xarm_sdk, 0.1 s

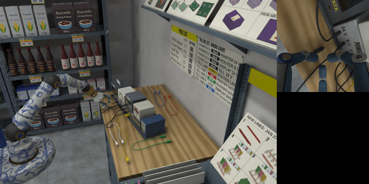R 679 290 894, 63 3 -77, 43 -84 32, 23, tips 0 -20 133, 16 9 133, -17 10 133. Base. Camera 261 -1183 1790, 38 80 -46, 90 -43 -2
arm.set_servo_cartesian([678.8, 290.3, 893.9, 157.4, -33.0, 39.8])
arm.set_gripper_position(136)
arm.move_thumb(0.0, -19.5, 132.5)
arm.move_index(16.5, 9.4, 132.9)
arm.move_middle(-17.1, 9.8, 132.8)
base.move(0.0, 0.0, 0.0)

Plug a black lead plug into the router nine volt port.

arm.set_servo_cartesian([675.6, 282.8, 896.6, 162.5, -26.9, 32.3])
arm.set_gripper_position(157)
arm.move_thumb(0.0, -21.1, 132.5)
arm.move_index(18.1, 10.2, 132.8)
arm.move_middle(-17.8, 10.2, 132.6)
